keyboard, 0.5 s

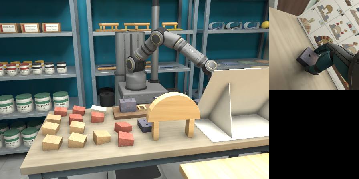R 447 402 963, 0 100 0, 54 0 -84, 45, tips 13 10 105, 18 68 105, 3 68 106. Base. Camera 423, 0 30 95, 100 1 0

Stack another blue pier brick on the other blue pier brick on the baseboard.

> r29 x16 thumb 1 9 -3 index -1 -7 -2 middle 0 -5 -2
